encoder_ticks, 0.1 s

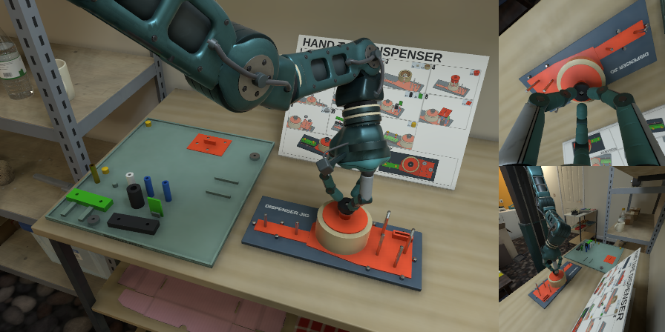R joints 29 38 44 -34 -102 -60, 449 -277 115, 0 0 -100, 86 50 0, 21, tips 0 -18 153, 16 9 153, -17 10 153. Torso joints 835. Base. Camera -103 -281 614, 73 27 -63, 33 -94 -1
2381,2478,2545,1656,888,1360,21,0,-18,153,16,9,153,-17,10,153,835,0,0,2048

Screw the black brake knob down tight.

2367,2377,2734,1595,1005,1063,21,0,-18,153,16,10,153,-16,9,153,835,0,0,2048
